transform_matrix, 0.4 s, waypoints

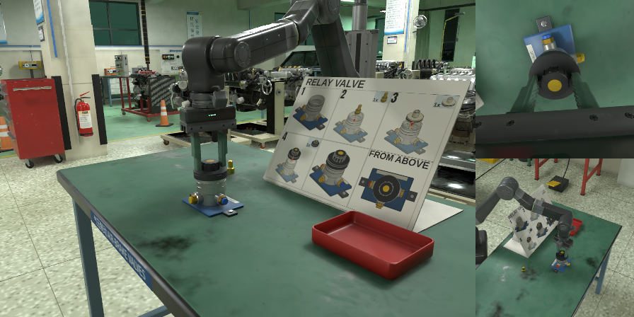R 630 -305 899, 0 0 -100, 68 -74 0, 46. Camera 1350 -21 1111, -92 -28 -26, -29 96 -3
matrix: 0.735 0.678 0.000 0.630 0.678 -0.735 -0.001 -0.305 -0.001 0.000 -1.000 0.899; gripper: 0.046

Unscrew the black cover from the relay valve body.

matrix: 0.992 -0.123 -0.003 0.630 -0.123 -0.992 0.002 -0.305 -0.003 -0.001 -1.000 0.899; gripper: 0.047
